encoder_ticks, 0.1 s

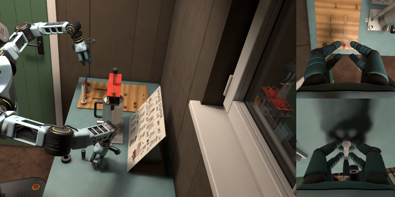R joints 96 43 -121 87 -69 69 -23, 467 -216 801, -21 13 -97, -53 -85 0, 19, tips 18 -15 132, 19 20 132, -19 15 131, -19 -12 131. L joints 117 70 -97 104 -83 87 -71, 506 322 1066, 33 -9 -94, -26 -97 0, 20, tips 19 18 131, 19 -18 131, -19 -18 131, -19 18 131. Torso joints 647. Base. Camera 263 -1161 1870, 34 75 -57, 94 -33 13
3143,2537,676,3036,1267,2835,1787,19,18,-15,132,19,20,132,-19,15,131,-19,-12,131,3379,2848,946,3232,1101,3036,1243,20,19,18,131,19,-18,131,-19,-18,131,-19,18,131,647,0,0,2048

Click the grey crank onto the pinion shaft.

3138,2536,676,3031,1270,2834,1782,18,18,-15,131,19,19,131,-19,16,131,-19,-7,131,3378,2847,946,3230,1101,3036,1243,21,18,18,131,19,-18,131,-19,-19,130,-19,18,131,646,0,0,2048
